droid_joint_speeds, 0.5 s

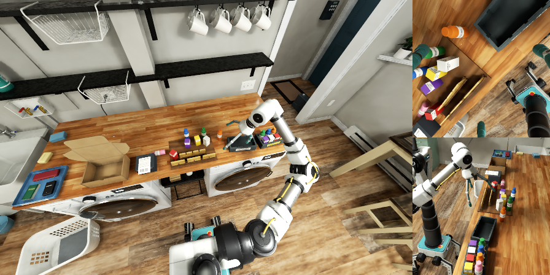R joints 83 61 -47 98 -88 105 25, 527 -277 1243, 28 22 -93, -94 -15 -32, 175, tips 0 -96 200, 83 48 200, -83 48 200. Torso joints 421. Camera 56 -25 1938, 59 -10 -80, -18 -98 -1

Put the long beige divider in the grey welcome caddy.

[0.18, -0.70, -0.28, -0.44, -0.09, 0.24, 0.28, 0.00, 0.000, 0.000, 0.000, 0.000, 0.000, 0.000, 0.000, 0.000, 0.000, 0.000]
